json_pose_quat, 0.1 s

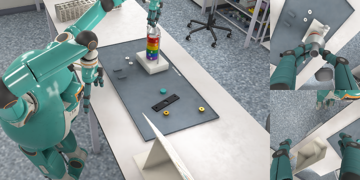R 319 -191 367, 0 0 -100, 1 100 0, 126, tips 0 -75 146, 12 74 147, -12 74 147. L 440 554 297, -1 0 -100, 37 93 -1, 15, tips 0 17 145, 12 -15 147, -12 -15 146. Base. Camera 630 -973 1108, -14 74 -65, 98 20 1
{"right": {"position": [0.319, -0.191, 0.367], "rotation": [0.002, 0.003, 1.000, 0.000], "gripper": 0.126, "thumb": [0.000, -0.075, 0.146], "index": [0.012, 0.074, 0.147], "middle": [-0.012, 0.074, 0.147]}, "left": {"position": [0.440, 0.554, 0.297], "rotation": [0.004, -0.191, -0.982, 0.002], "gripper": 0.015, "thumb": [0.000, 0.017, 0.145], "index": [0.012, -0.015, 0.147], "middle": [-0.012, -0.015, 0.146]}, "base": [0.000, 0.000, 0.000]}

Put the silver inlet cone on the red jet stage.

{"left": {"position": [0.440, 0.553, 0.294], "rotation": [0.006, -0.189, -0.982, 0.003], "gripper": 0.000, "thumb": [0.000, 0.003, 0.139], "index": [0.012, -0.004, 0.142], "middle": [-0.012, -0.004, 0.142]}}
